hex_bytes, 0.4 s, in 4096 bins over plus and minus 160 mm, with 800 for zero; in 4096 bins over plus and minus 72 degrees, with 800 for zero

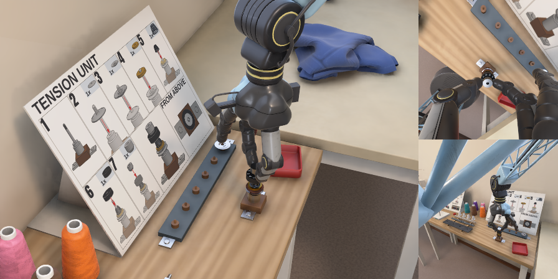R 97 678 888, 0 100 1, -33 -1 94, 20, tips 0 -24 176, 30 100 174, 0 19 178, -30 100 173. Camera 778, 1 58 82, 100 -2 0

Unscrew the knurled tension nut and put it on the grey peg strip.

8097FB808801806C43D668007E1800800800800800828801800800800
